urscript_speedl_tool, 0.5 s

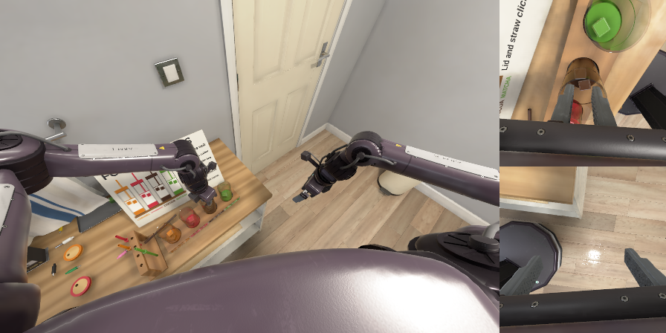R 211 580 303, -20 97 16, 64 0 77, 110. L -179 641 280, 0 100 0, 83 0 -55, 23. Base. Camera 746, 0 82 58, 100 0 0

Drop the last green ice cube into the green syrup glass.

speedl(in_tool([0.000, 0.000, 0.000, 0.00, 0.00, 0.00]), a=5) # right
rq_move(0) # right
speedl(in_tool([-0.001, -0.003, -0.049, 0.00, 0.00, 0.00]), a=5) # left
rq_move(201) # left
set_base([0.000, 0.000, 0.000])
